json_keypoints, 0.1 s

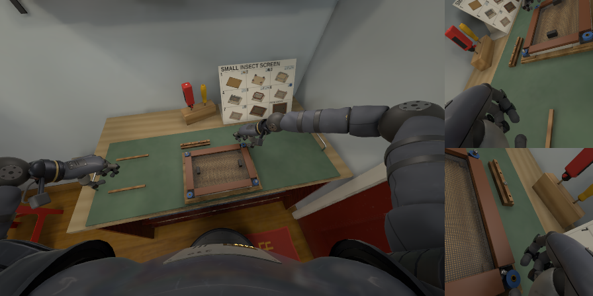R 563 -107 864, 0 0 -100, 56 83 0, 20, tips 17 23 107, 17 72 108, 7 43 74, -10 40 65, -21 39 59. L 335 403 957, 0 0 -100, -74 67 0, 8, tips 17 -31 106, 18 -64 108, 6 -44 74, -10 -40 66, -22 -39 59. Base. Head 0 55. Camera 122 0 1457, 57 0 -82, 0 -100 0
{"right": {"points": [562.8, -107.4, 984.1, 551.7, -123.8, 864.1, 573.9, -90.9, 864.2], "thumb": [17.0, 22.9, 106.6], "index": [17.0, 71.9, 107.6], "middle": [6.6, 43.4, 74.2], "ring": [-9.6, 40.5, 65.5], "little": [-21.1, 38.6, 59.4]}, "left": {"points": [335.2, 403.6, 1077.4, 324.8, 412.9, 957.4, 345.7, 394.0, 957.4], "thumb": [17.3, -30.5, 106.1], "index": [17.7, -63.7, 108.3], "middle": [5.8, -43.7, 73.9], "ring": [-9.6, -40.0, 65.5], "little": [-21.5, -39.2, 59.1]}, "base": [0.0, 0.0, 0.000], "head": [-0.002, 0.960]}

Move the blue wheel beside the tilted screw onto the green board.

{"right": {"points": [563.0, -107.3, 977.0, 551.8, -123.7, 857.0, 573.9, -90.8, 857.0], "thumb": [16.6, 22.8, 106.8], "middle": [6.6, 43.4, 74.3], "ring": [-9.7, 40.4, 65.6], "little": [-20.6, 38.6, 59.3]}, "left": {"points": [335.3, 404.0, 1077.2, 324.9, 413.0, 957.2, 345.6, 394.4, 957.2], "index": [17.7, -63.5, 108.1], "middle": [6.2, -43.6, 73.8], "ring": [-9.6, -39.7, 64.9], "little": [-21.4, -39.2, 59.1]}}
